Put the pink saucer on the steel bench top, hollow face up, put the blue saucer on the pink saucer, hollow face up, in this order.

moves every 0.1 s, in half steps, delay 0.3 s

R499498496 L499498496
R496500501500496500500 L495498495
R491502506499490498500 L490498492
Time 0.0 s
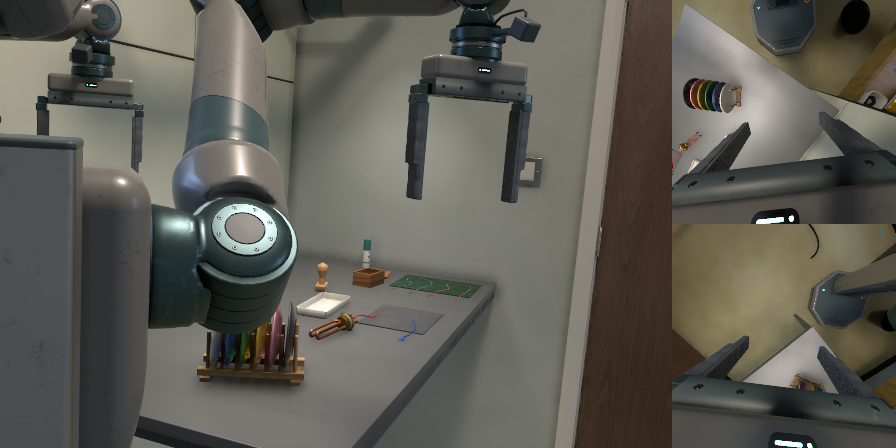C508 R541523457500600500406500467128e460463479 L397532516500600500406500467128e343479452

R480508520498476499500 L480498487
R470516533495462497500 L468498482
R455524549493446498500 L456498477
R443532565493430496500e417522493 L447498473
R434538578491414498500e407522486 L440498469
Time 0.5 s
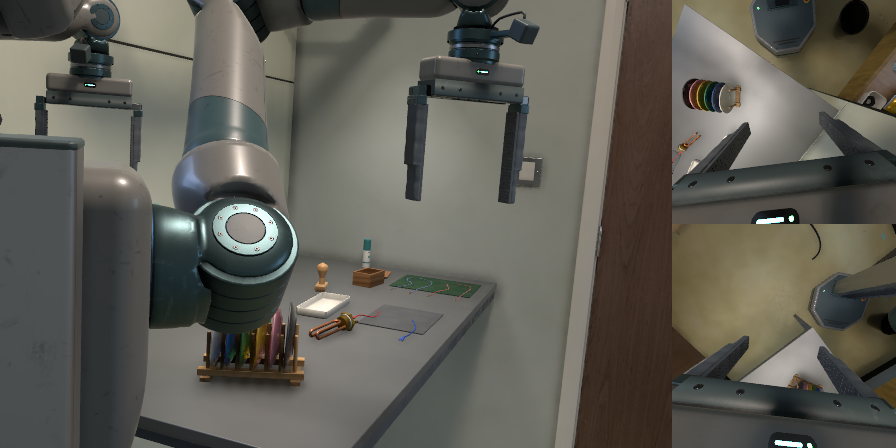C508 R540524458500600499407500462128e459463479 L397532515500600500406500467128e342479451

R428544586489402499500e404524482 L434498464
R427546588485396500500e408526481 L429498461
R427546588485394500500e414528482 L427498462
R427548588484394502500e424526481 L430498463
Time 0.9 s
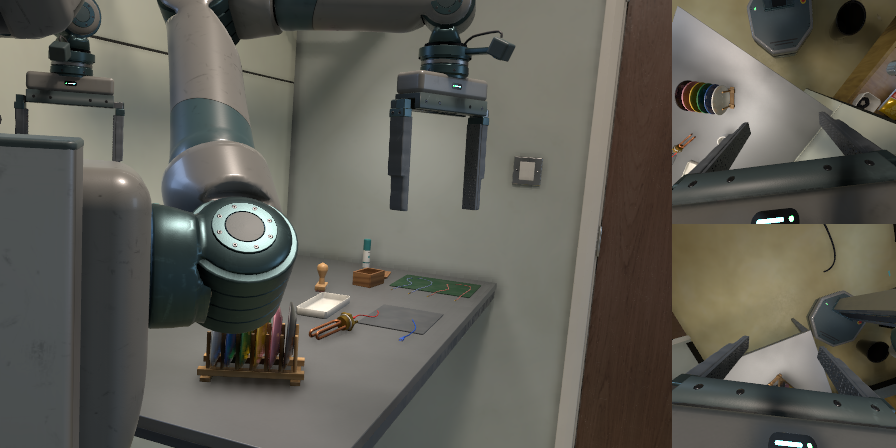C508 R533529468503600496425499434128e447466478 L389532512500600500406500467128e334478448

R428548586483394505500e435524480 L432498464
R429548583481394507500 L439498467
R433546580482394509500 L444498470
R434546578480394510500 L456498475
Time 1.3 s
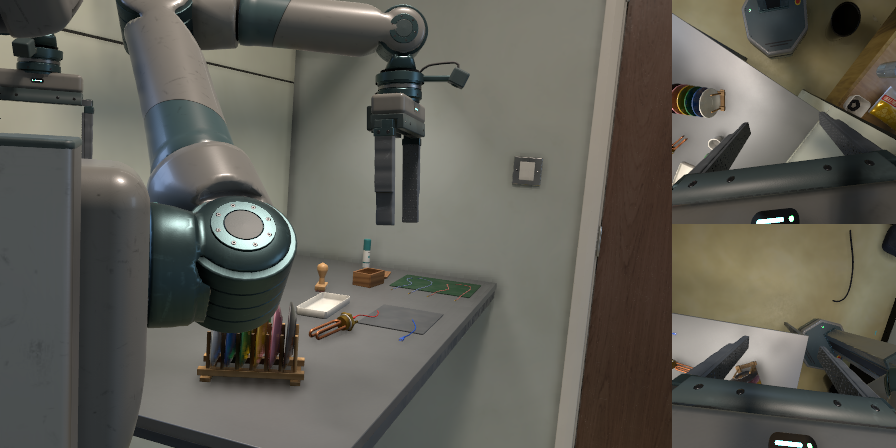C508 R522536482507599489473492404128e434470475 L378532507500600500406500467128e323478443

R435546575480394512500e462536504 L468498480
R437546573478396512500e461550517 L480498487
R440546570477396515500e465558524 L490498492
R442546568476396517500e475548521
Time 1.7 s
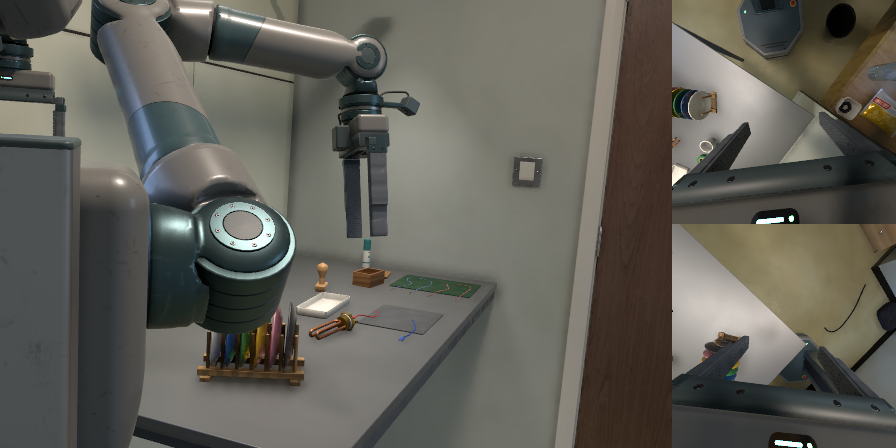C508 R511544495511598483529481406128e426473473 L369532502500600500406500467128e314478438

R445546565474396517500e487528512
R446546562472396520500e502508506
R447546558470398520500e510500508
R451544557471398522500e514502513
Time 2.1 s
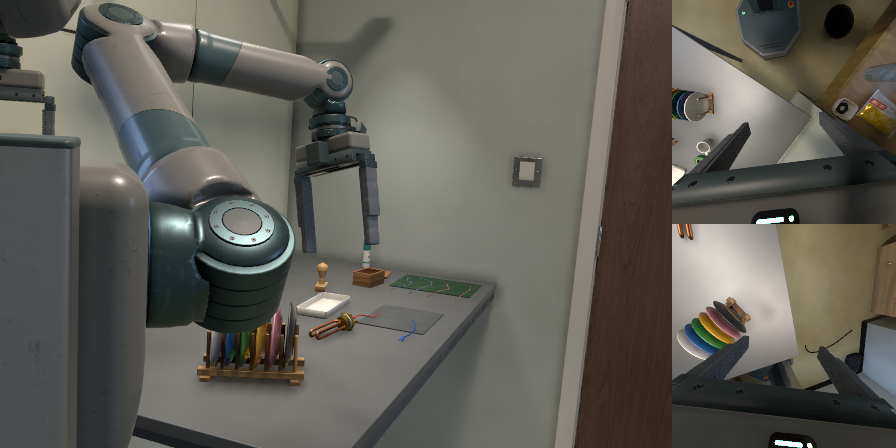C508 R502551506515596478576474440128e420480475 L367532501500600500406500467128e312478437

R451544555469400525500e515506519
R452542552468400527500e518510522
R455542549468402527500e523510525
R457542547467402530500e524514527
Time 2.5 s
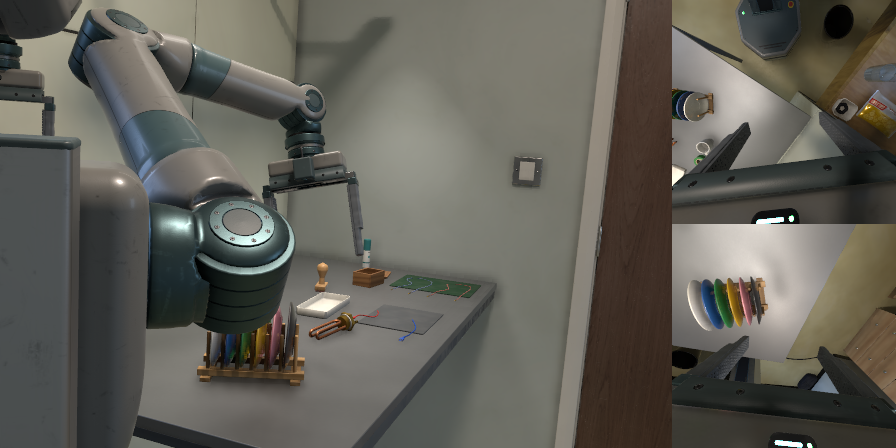C508 R493558516519594471597478494128e421481476 L367532501500600500406500467128e312478437

R458542543467402530500e519524530
R461542540465404532500
R462542537463404533500
R466540534463410533500
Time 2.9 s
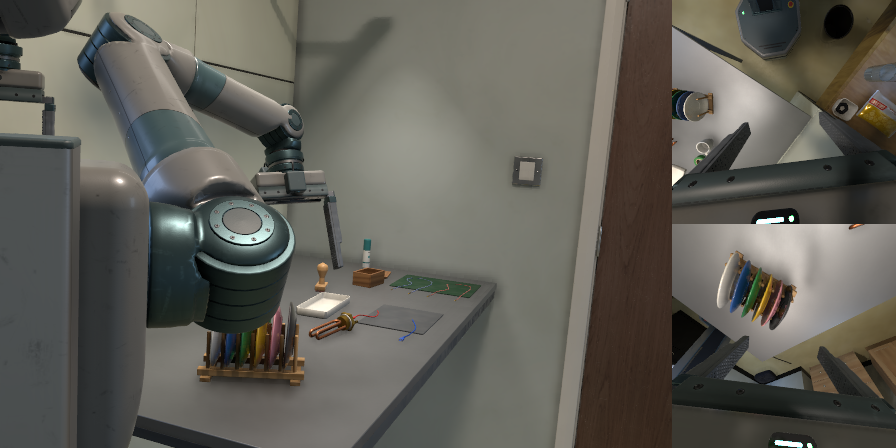C508 R486565524523591466588496548128e424482479 L367532501500600500406500467128e312478437

R470536529467418530500
R475532523470428529500
R478526518474438526500e512532528
R483522515477448523500e505538526
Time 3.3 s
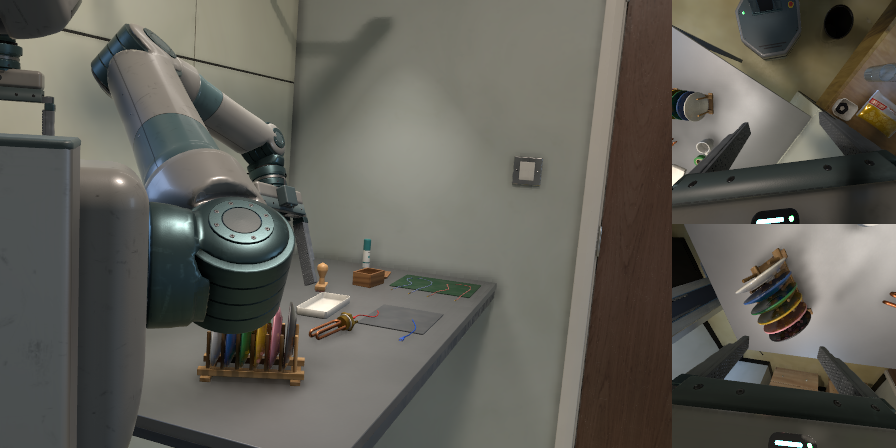C508 R480572531527588461551522583128e427486484 L367532501500600500406500467128e312478437

R487518512480456518500e498540521
R489516507483466515500e495540518
R491510505489474511500e493532514
R494508502492482508500e494526510
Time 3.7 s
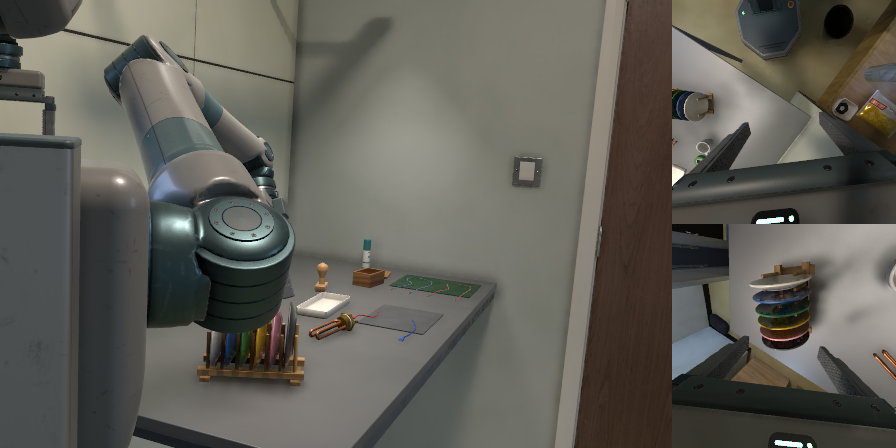C508 R476577534529586457514540590128e429489487 L367532501500600500406500467128e312478437

R496502501495488505500
hold
hold
hold
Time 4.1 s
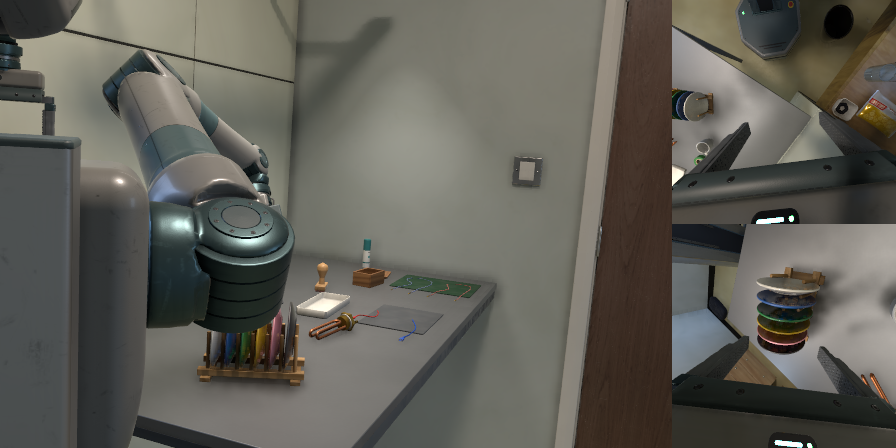C508 R475579536530584456496548588128e428493489 L367532501500600500406500467128e312478437

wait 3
R501498496 L501498496
L500496494
hold
R501498496
hold
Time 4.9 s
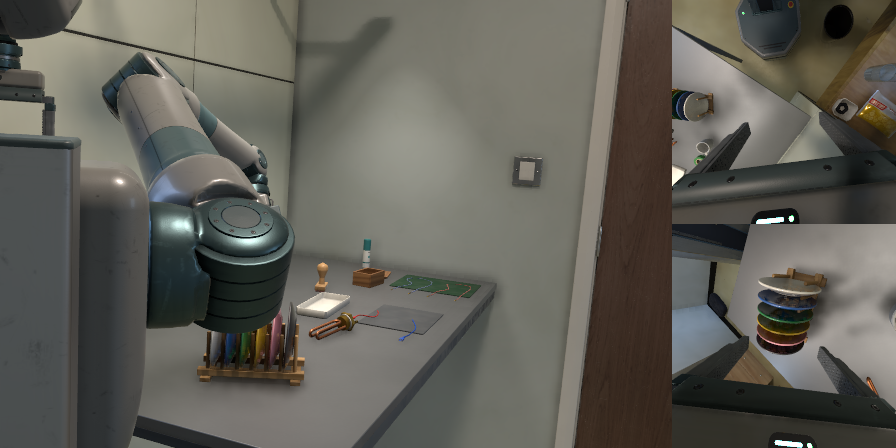C508 R475579536531584455493549587128e428494489 L367532501500600500406500467128e312478437

hold
R501498496
R501506489
R502518479
R501538465
R502556454
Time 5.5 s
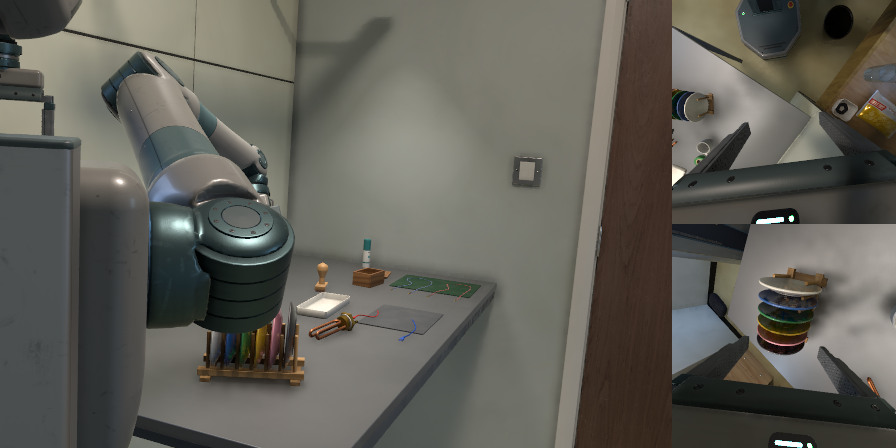C508 R475579536531584455493549587128e428494489 L367532500500600500406500467128e312478437

R501566452
R500566454
R500556463
R500542471
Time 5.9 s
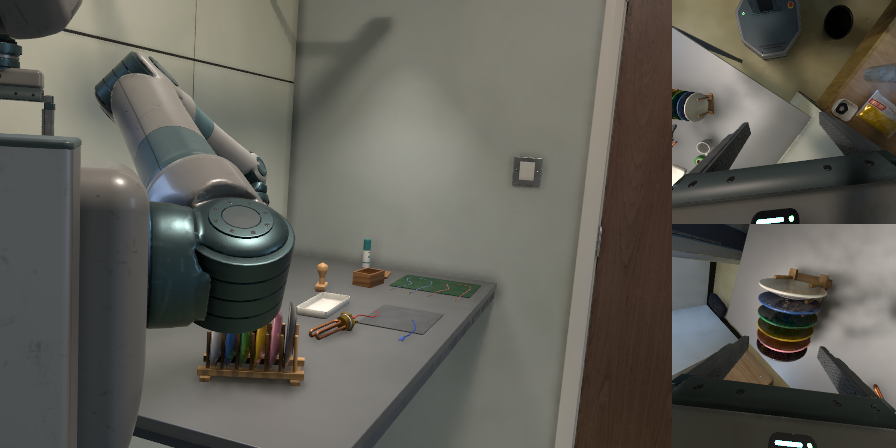C508 R475584532531584456493549587128e425494488 L367532500500600500406500467128e312478437

R499526482
hold
hold
hold
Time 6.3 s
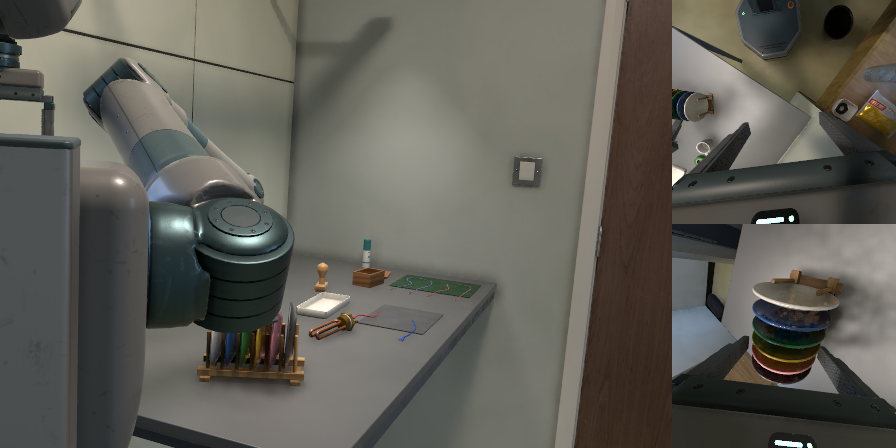C508 R475594526531584455493549587128e422497487 L367532500500600500406500467128e312478437

R501498498
hold
R501498498500500500486
hold
hold
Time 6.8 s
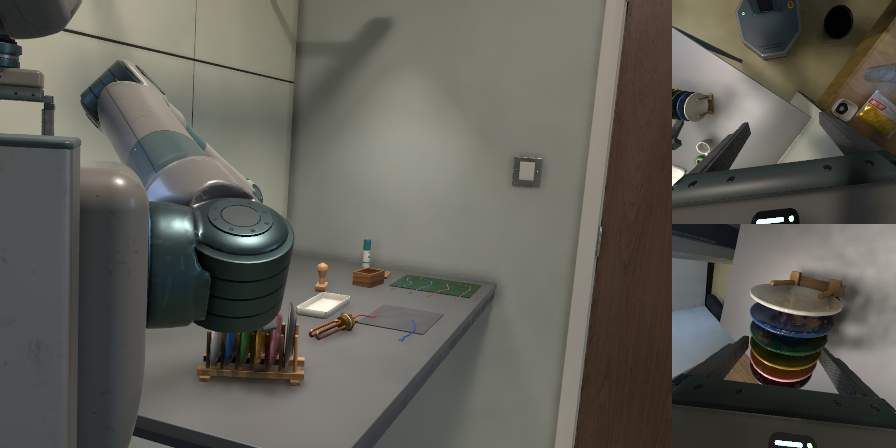C508 R475595525531584455493549587128e421498487 L367532500500600500406500467128e312478437

hold
R502494499500500500492
R501482504
R503464510
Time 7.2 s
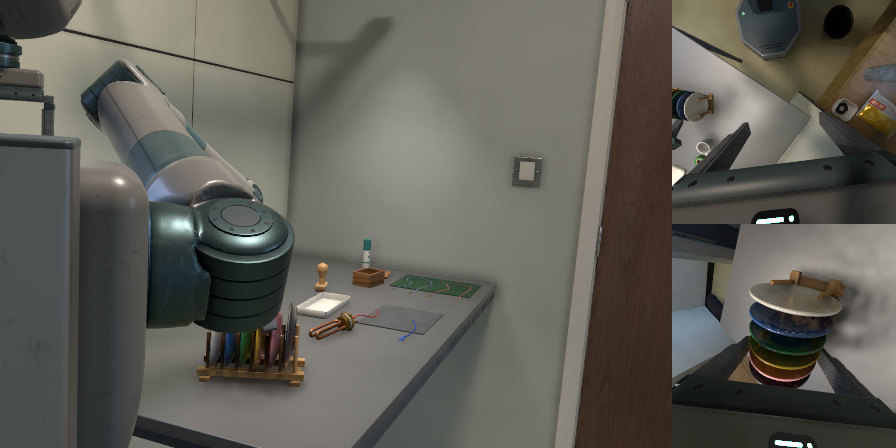C508 R475595525531584455493549587119e421498487 L367532500500600500406500467128e312478437

R503434520
R504406530
R504382538
R507370542501500502500
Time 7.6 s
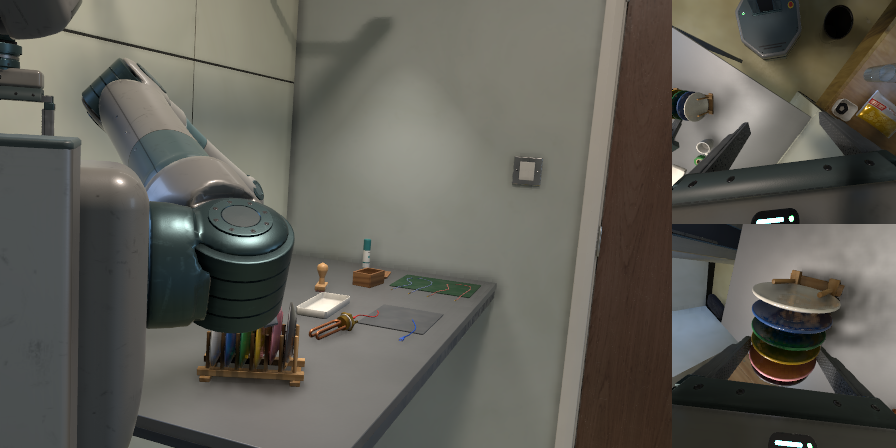C508 R475593526531584455493549587119e422497487 L367532501500600500406500467128e312478437

R517372547503504510500
R526384549507508519500
R537416546510514530500e597464528
R546450539514516538500e602472532
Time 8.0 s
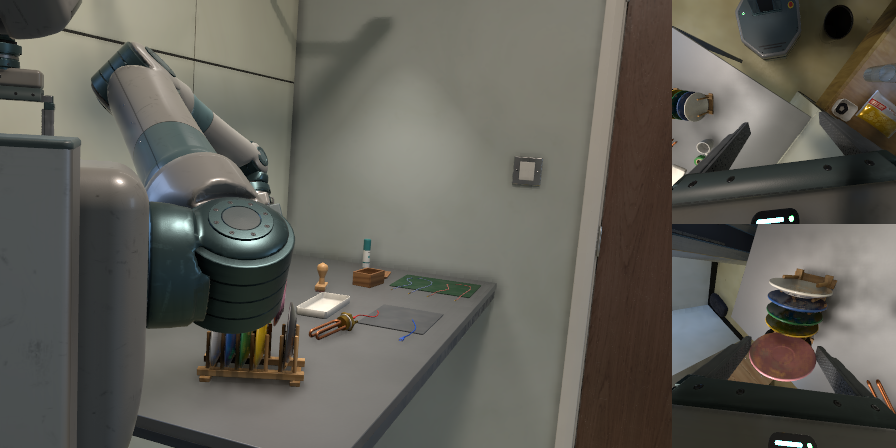C508 R476575532530584456493548587119e425491486 L367532500500600500406500467128e312478437

R549478534516518543500
R550490532516520545500
R548496533517520547500
R548502531517520547500e619494526
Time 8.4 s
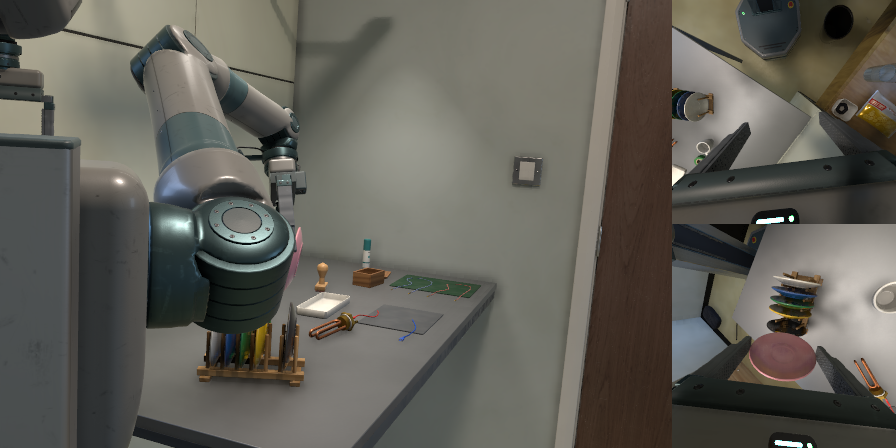C508 R481563539514590459492543590119e438484489 L367532500500600500406500467128e312478437

R547506529519520547500e611504526
R545512529518520545500
R543520528516520545500
R542526526516520545500
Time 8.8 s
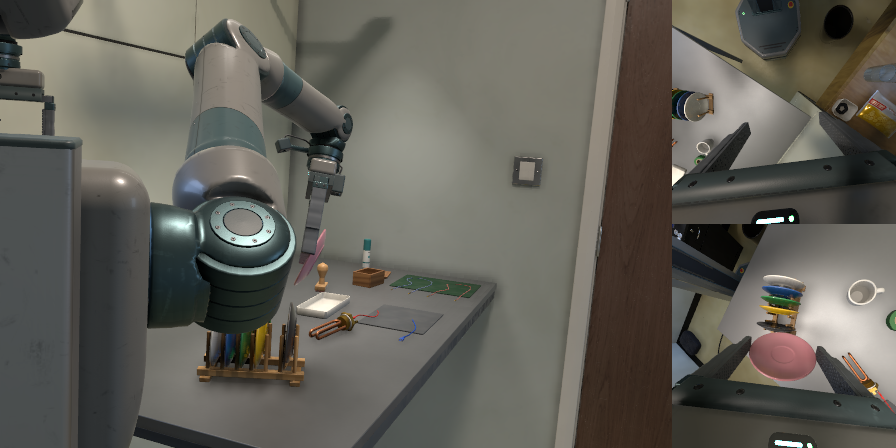C508 R489563545486593467492532594119e457480492 L367532501500600500406500467128e312478437

R542536524516520545500
R542542524518520545500
R537548523518520545500e605552521
R535554522516522545500e601564520
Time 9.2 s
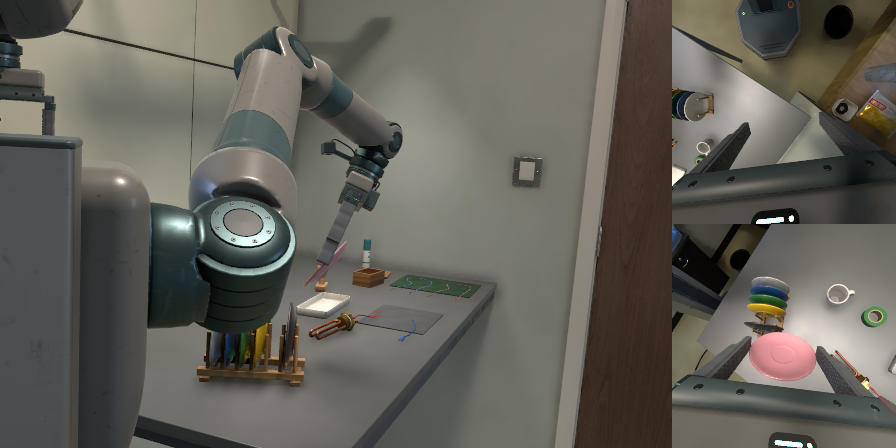C508 R495566549461589478496523597119e474481495 L367532501500600500406500467128e312478437

R532560520516522545500e600570518
R532564518517522547500e609576512
R529570515519520547500e603586514
R526576514519520547500e591600515
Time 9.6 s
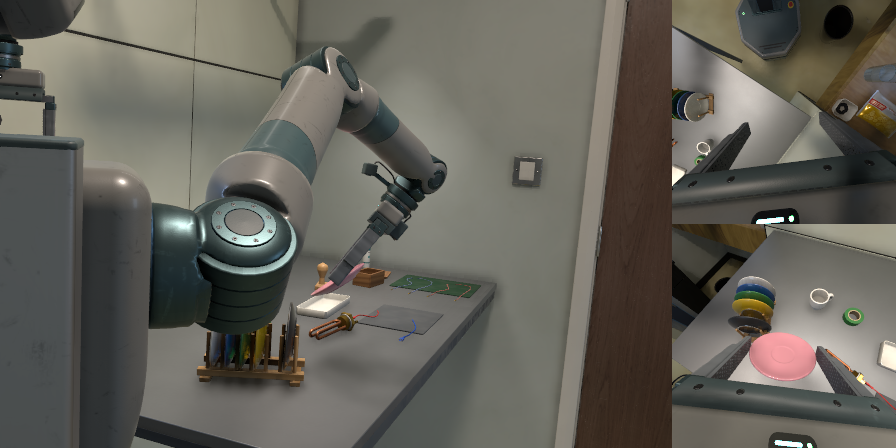C508 R501574553438578491502513599119e492487497 L367532501500600500406500467128e312478437

R522582511516520545500e585612514
R517584510516520543500e581616509
R516580506515520539500e566614507
R514570505514518536500e552612507
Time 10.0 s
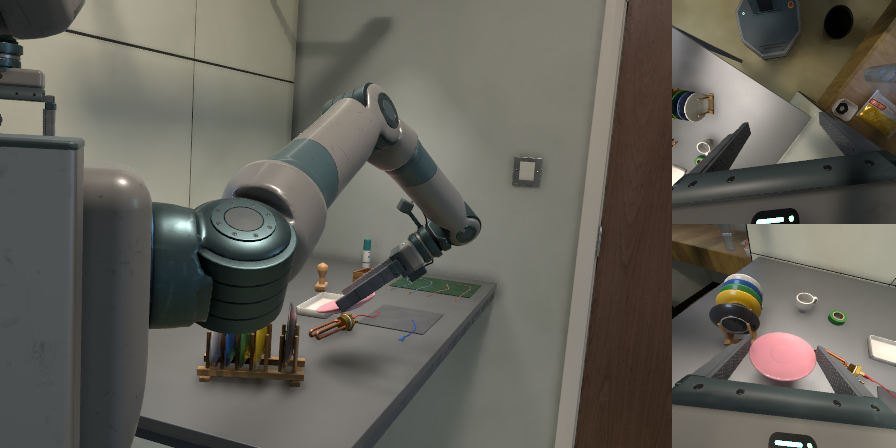C508 R506586556420560505510506599119e507499499 L367532500500600500406500467128e312478437

R511554501512514528500e533594506 L499498496
R508538498507510519500e526572503
R504520499505506511500e515544500
Re512524499
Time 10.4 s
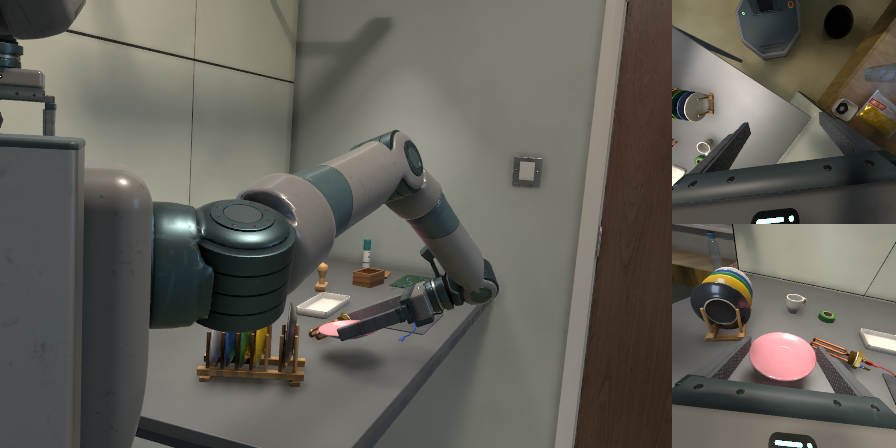C508 R508599558410541517519502598119e518516501 L367532501500600500406500467128e312478437

hold
hold
hold
hold
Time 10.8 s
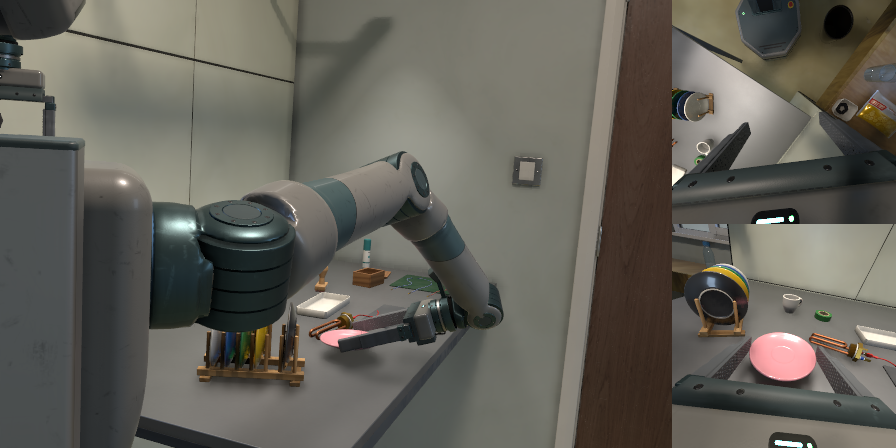C508 R509603558409535521523500597119e522524501 L367532501500600500406500467128e312478437

hold
R497496497
R497494497
R495494497
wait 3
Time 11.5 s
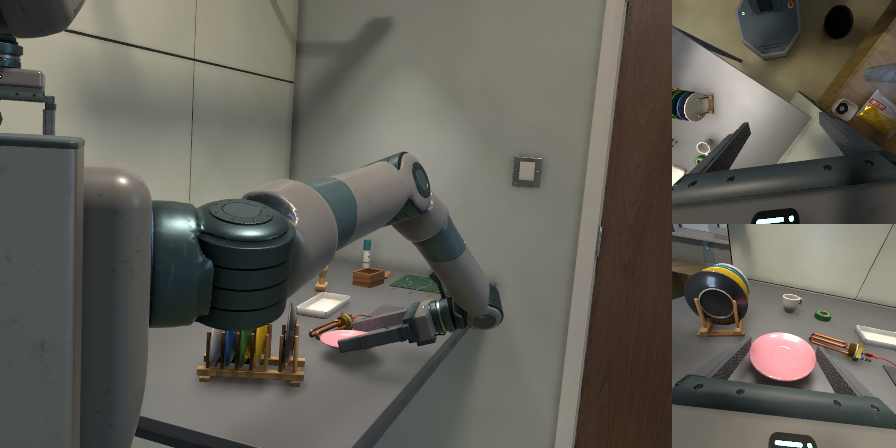C508 R509603558409535521523500597119e522524501 L367532501500600500406500467128e312478437

R499496496
hold
R499498496
R499506496
R499516496
R501522496
R501524496e495534505
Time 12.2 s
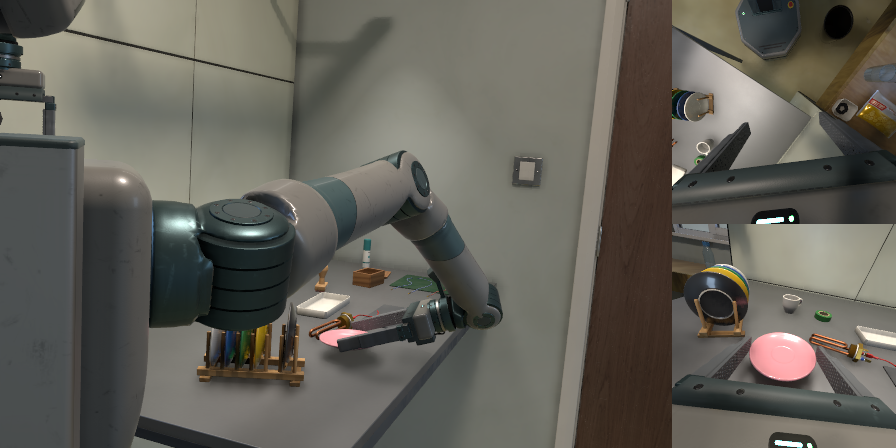C508 R509603558409535521523500597119e522523501 L367532501500600500406500467128e312478437

R499522496e492536508
R499516496
R497510497
hold
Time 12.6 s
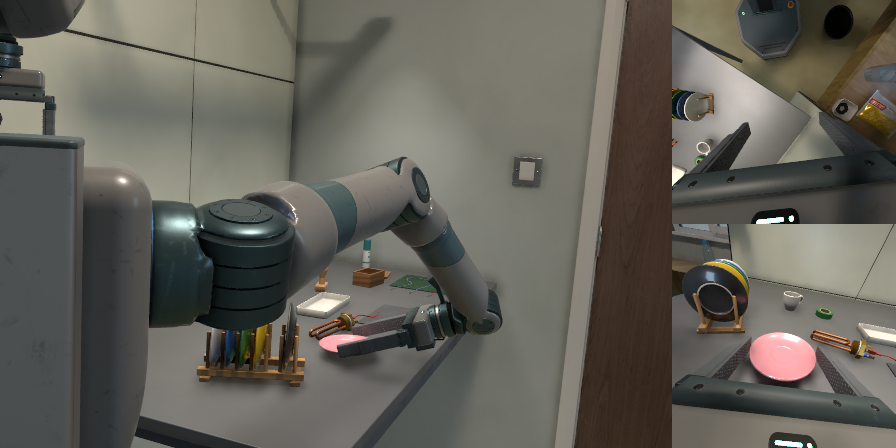C508 R509606558409535521522500597119e522526501 L367532501500600500406500467128e312478437

hold
hold
R499500496500500500510
hold
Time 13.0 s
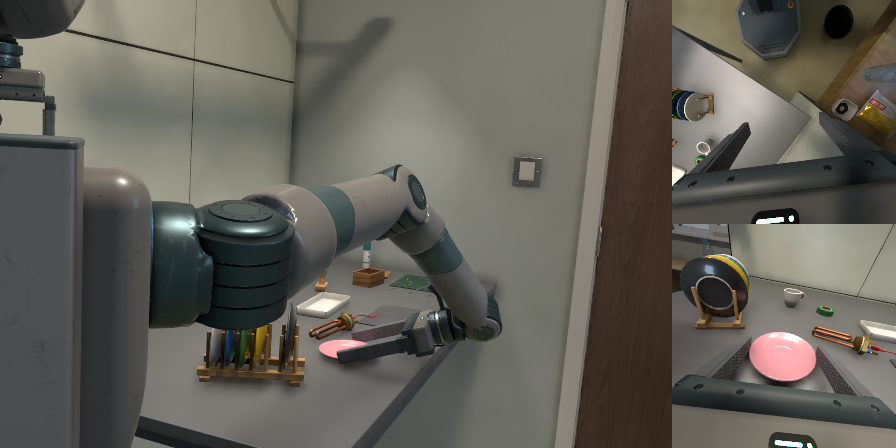C508 R509608558408534521523500597119e521529502 L367532501500600500406500467128e312478437

hold
hold
hold
hold
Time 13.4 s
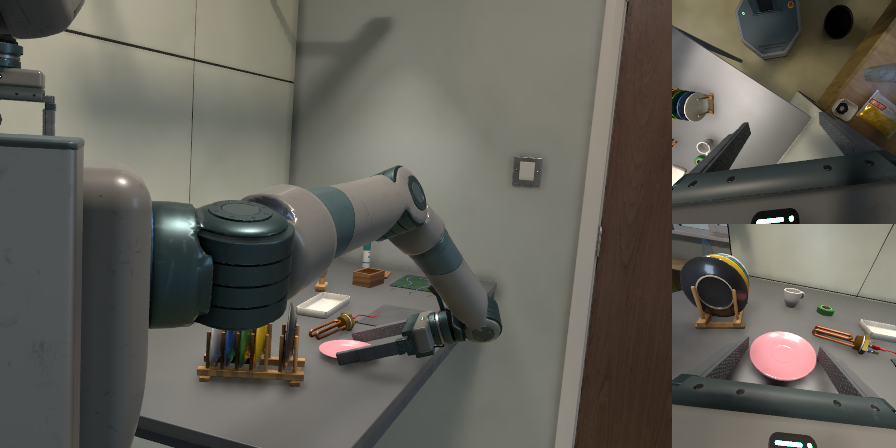C508 R509609558408534521523500597128e521530502 L367532501500600500406500467128e312478437

R498482499
R498464499499498498500
R495440495498496492500
R490420492494490485500
R483410490489484476500
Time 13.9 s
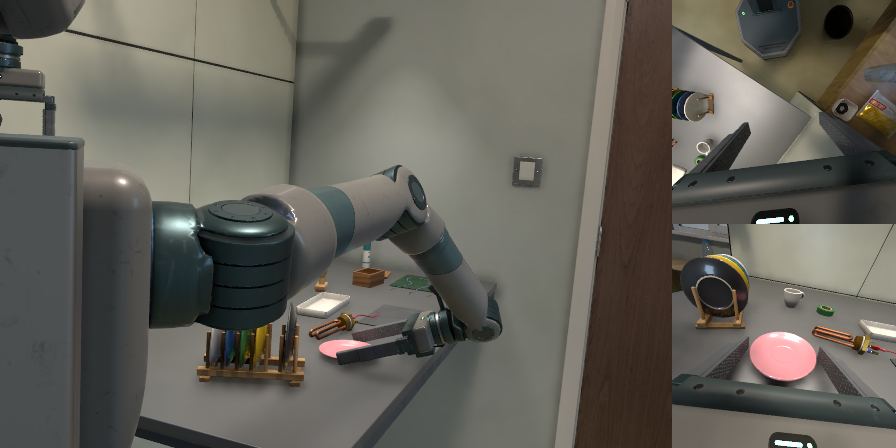C508 R509608558408534521523500597128e521529502 L367532501500600500406500467128e312478437

R478410487487480466500
R474414486483478461500
R471418483483476459500
R466424480483476459500
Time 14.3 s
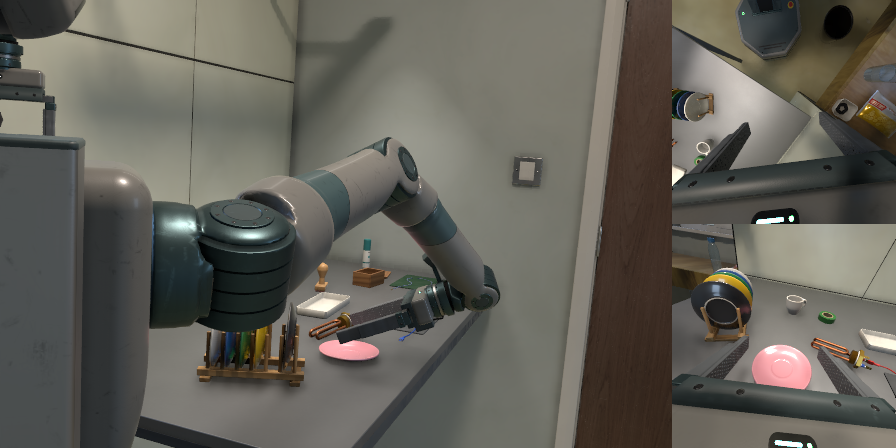C508 R508597557411542515518502598128e517519502 L367532501500600500406500467128e312478437

R459430478482476457500
R450436476484478457500
R446440475484480457500
R441444473484480457500
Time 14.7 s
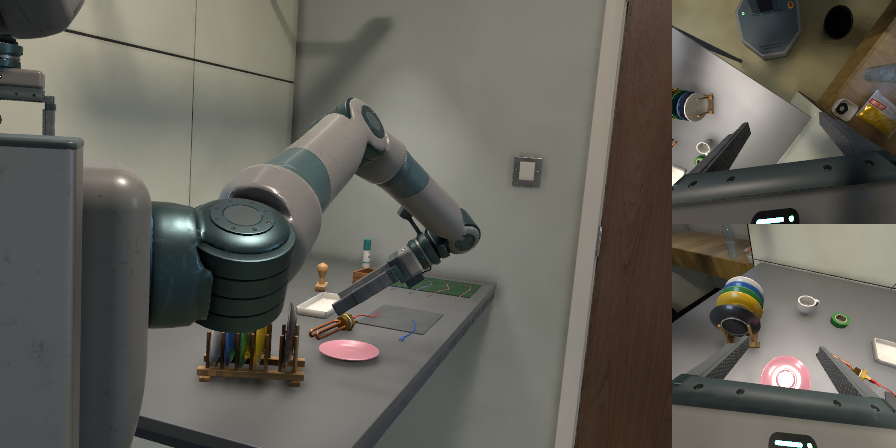C508 R503584555421561500507509599128e503505503 L367532501500600500406500467128e312478437

R438450471482480455500
R436458470482480455500
R433466468482480455500
R431476467484480457500
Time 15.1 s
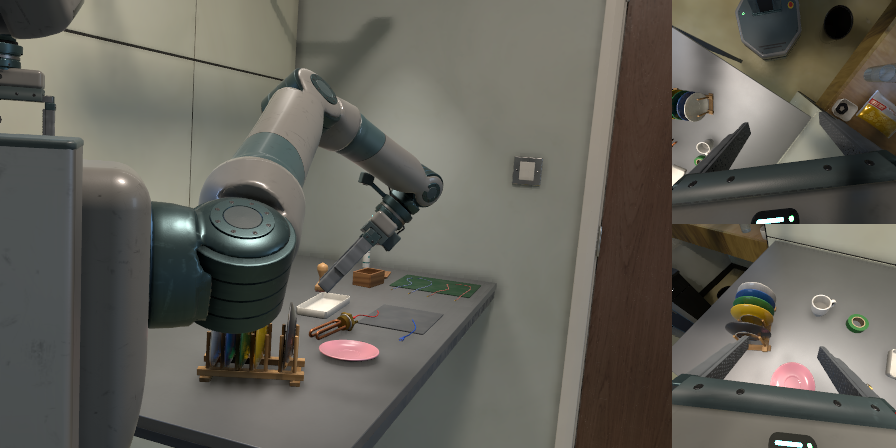C508 R495576552438577486499517599128e484495502 L367532501500600500406500467128e312478437

R428484465484480457500
R428494464484480455500
R426504462482480455500
R423514461482480455500
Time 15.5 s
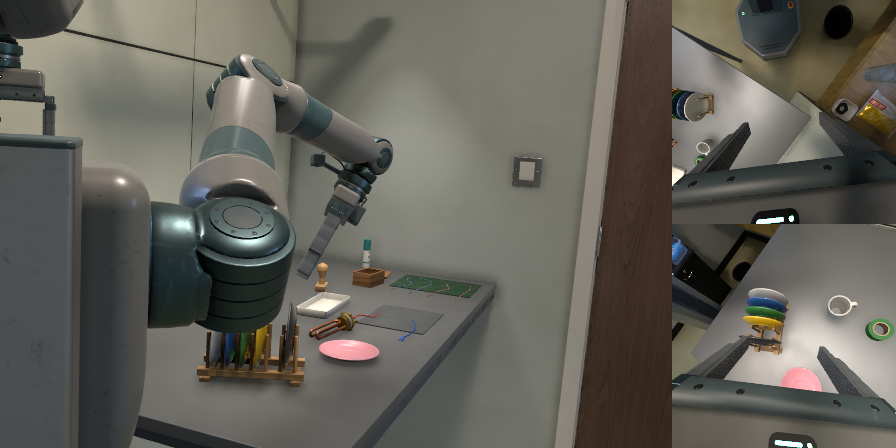C508 R485571547460588473494527596128e463491500 L367532501500600500406500467128e312478437

R421520459482480457500
R421524459484480457500
R423524459485480459500
R430522463485482461500e408546467
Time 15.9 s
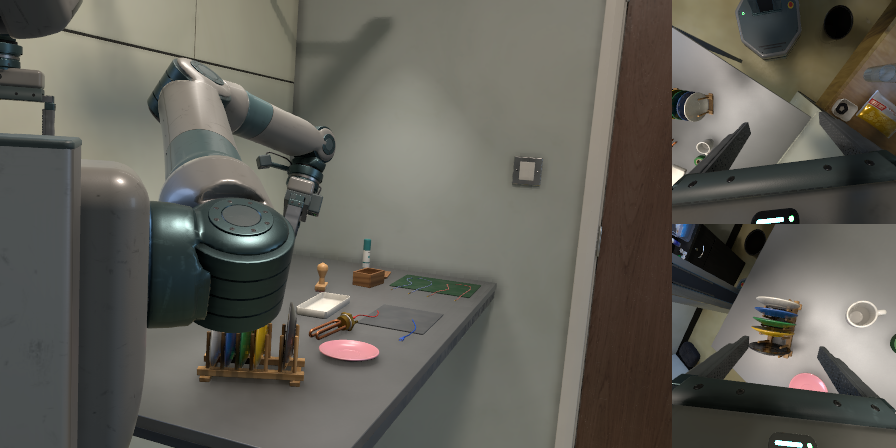C508 R473572542485591461492538592128e442494496 L367532501500600500406500467128e312478437

R440518469487484466500e433534473
R456512477489488476500e457524480
R471510483493492483500e472520489
R483506490
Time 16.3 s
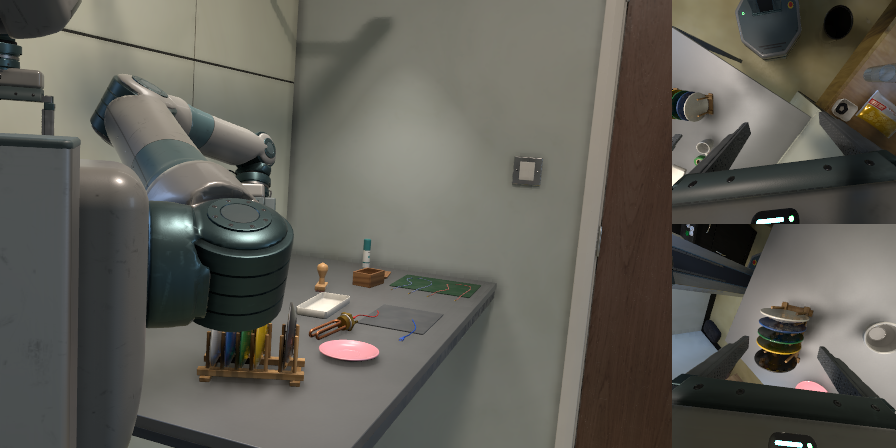C508 R461576536510588454492547588128e423502490 L367532500500600500406500467128e312478437

R490502492498498494500
hold
hold
hold
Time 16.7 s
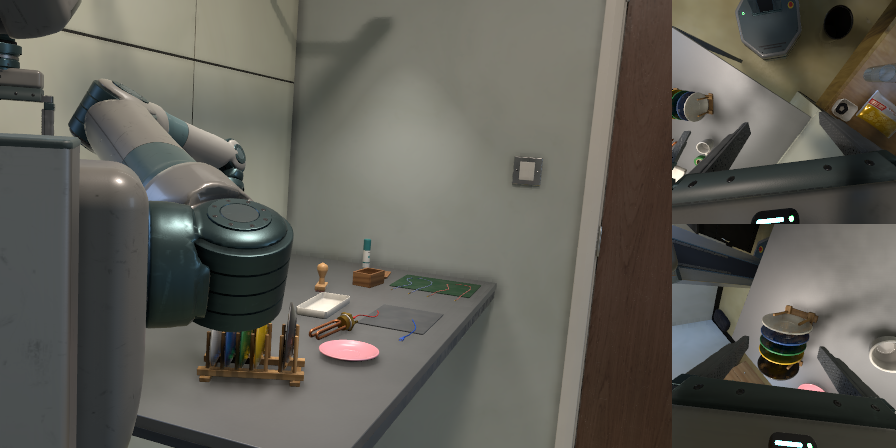C508 R456577534520585451493551586128e417504487 L367532500500600500406500467128e312478437

hold
hold
hold
R503500497
R504500499
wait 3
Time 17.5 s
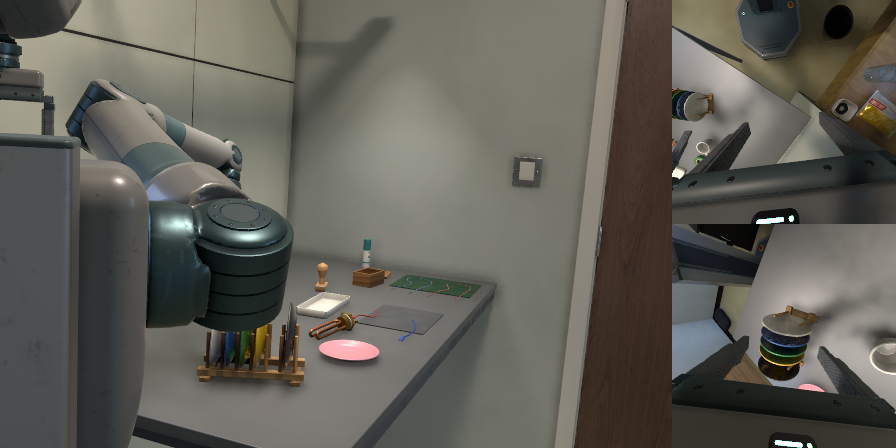C508 R456578534521584451493552585128e416504486 L367532500500600500406500467128e312478437

hold
R502510491
R504526484
R503548472500502500500
R502564462
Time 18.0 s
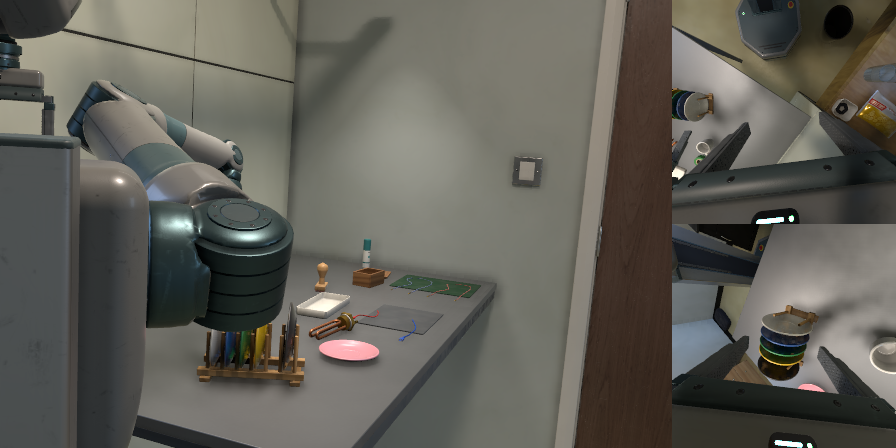C508 R456578534521584451493552585128e416505487 L367532501500600500406500467128e312478437

R503572456e477524492
R503570456500502500500e488510495
R500558463e497498497
R500542471e502494499
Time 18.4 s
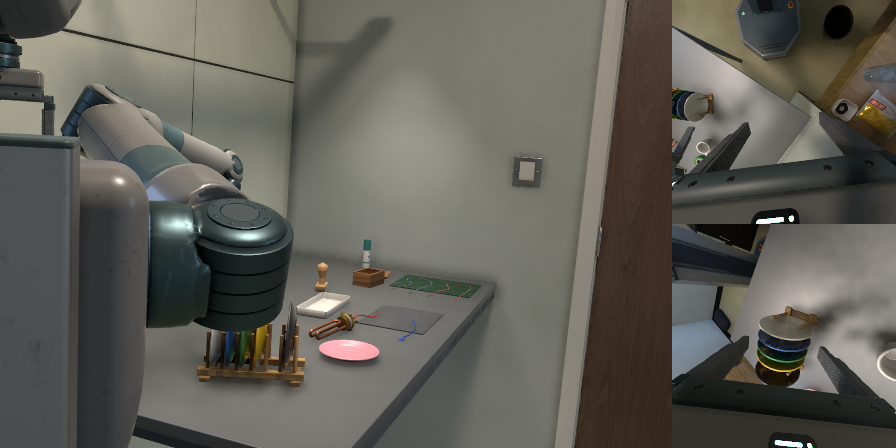C508 R456584531521584451494552585128e414507486 L367532500500600500406500467128e312478437

R499526482e502498501
hold
hold
hold
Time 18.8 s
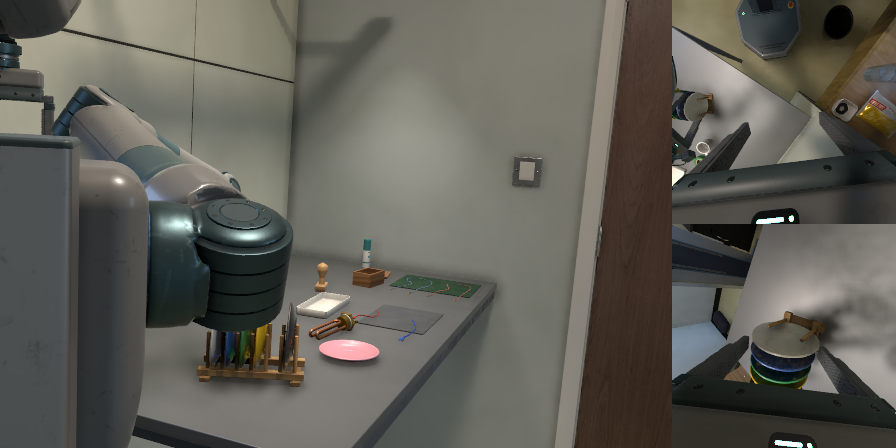C508 R456594525520584450494552585128e412507484 L367532500500600500406500467128e312478437

R501498498
hold
R501498498500500500486
hold
R501498498
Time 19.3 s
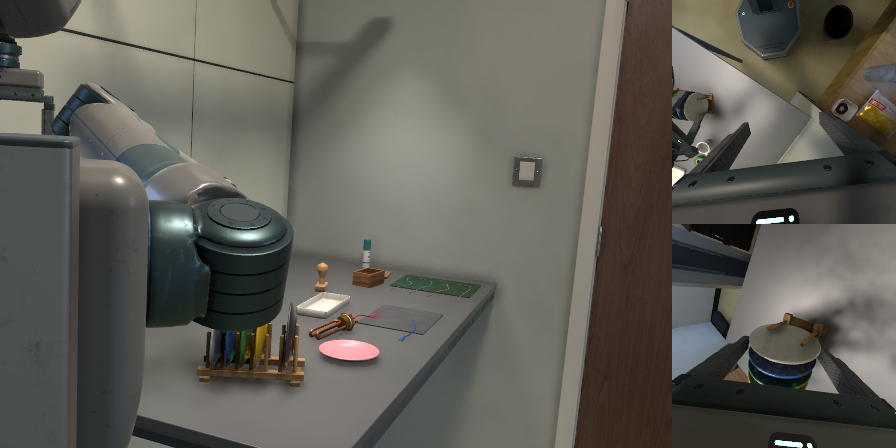C508 R456596524520584450494552585128e412506484 L367532500500600500406500467128e312478437

hold
R502496499
R501484504500500500492
R503468510
R504438522
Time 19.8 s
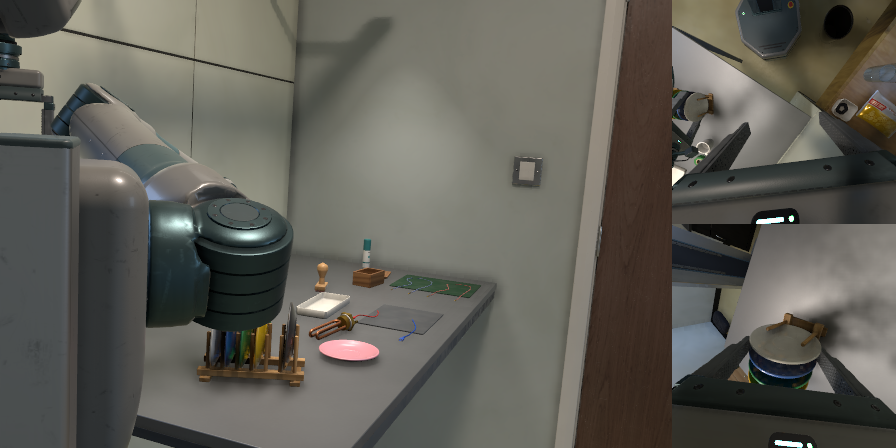C508 R456595524520584450494552585119e412506484 L367532500500600500406500467128e312478437

R504412530
R507388540
R508374545501500502500
R520372551505504509500
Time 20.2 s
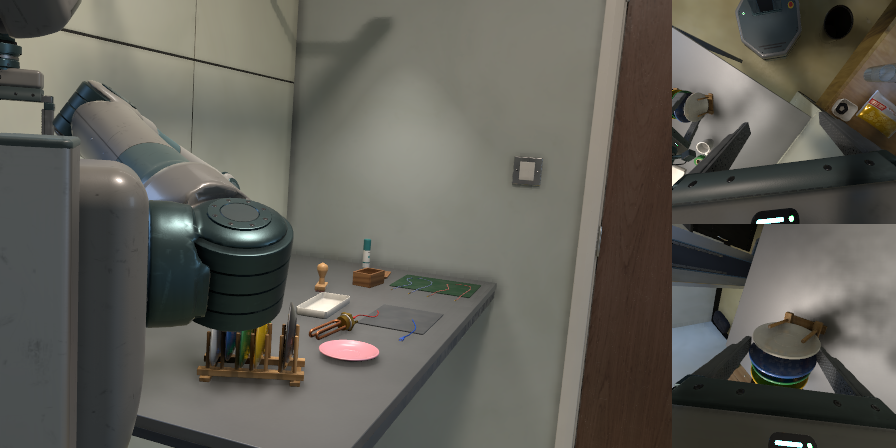C508 R456592525520584450494552585119e413505484 L367532501500600500406500467128e312478437

R535384553507508517500
R554414547511512526500
R567446542514516536500
R576474535515518541500
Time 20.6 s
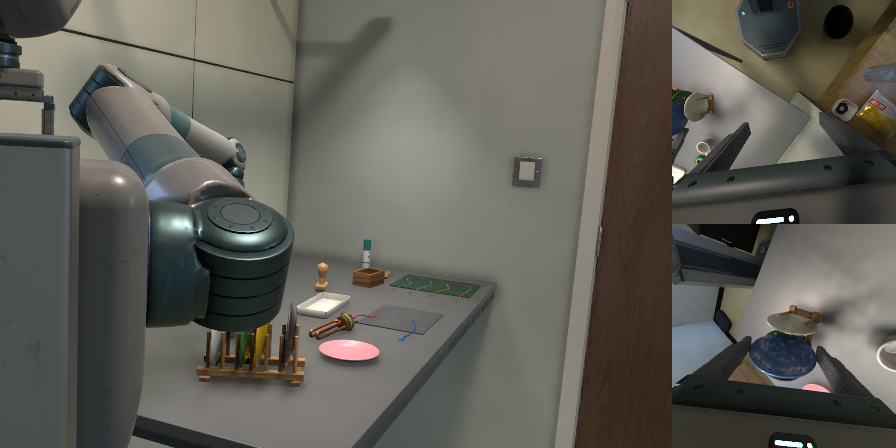C508 R457574532519585451494551586119e419498486 L367532500500600500406500467128e312478437

R577488533518520543500
R579496530518520543500
R576500529518520543500
R574506528518520545500
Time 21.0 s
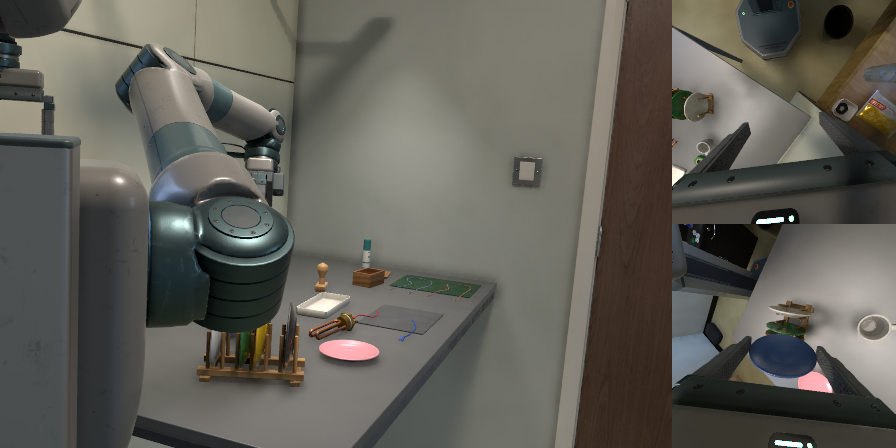C508 R466563540501589455493545589119e435490491 L367532501500600500406500467128e312478437

R572510528518520545500
R571518526518520545500
R569524527518520543500
R567532525518520543500
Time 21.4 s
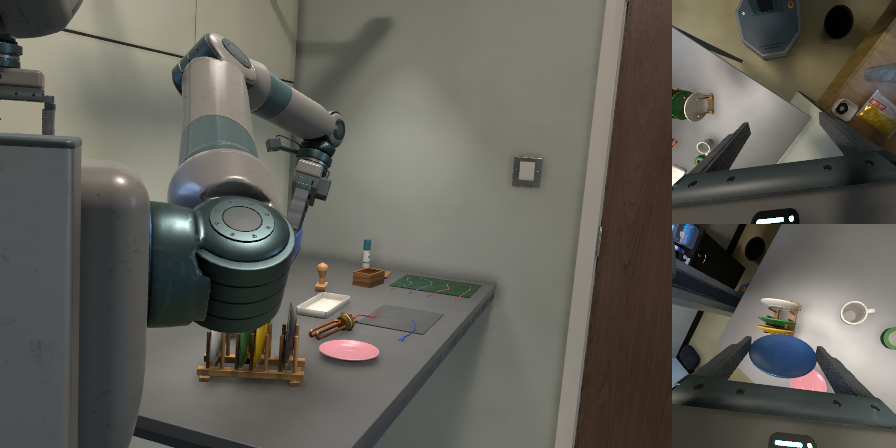C508 R478563545476590465493535594119e454485495 L367532501500600500406500467128e312478437

R563538525518520543500
R560546523520520544500
R558552522520520544500
R555558518518520545500e632560506
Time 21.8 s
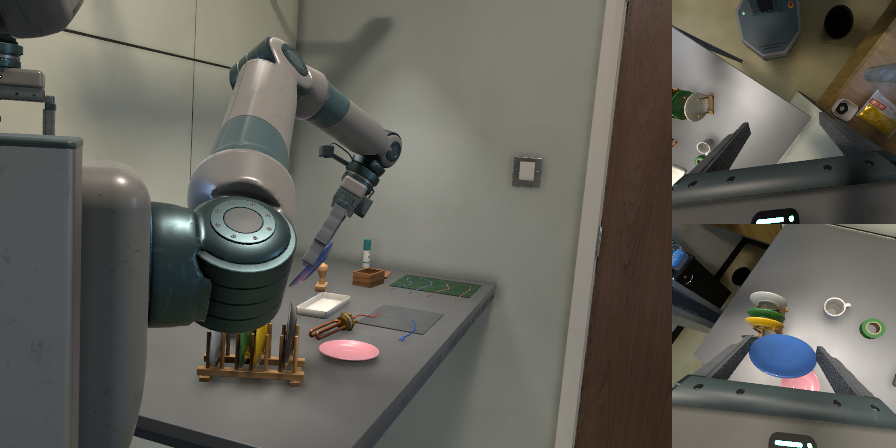C508 R489567550452584477496524597119e475485498 L367532501500600500406500467128e312478437

R550562517518520543500e630570504
R543568515518520543500
R539572512518522543500
R532576510518522543500e593608508
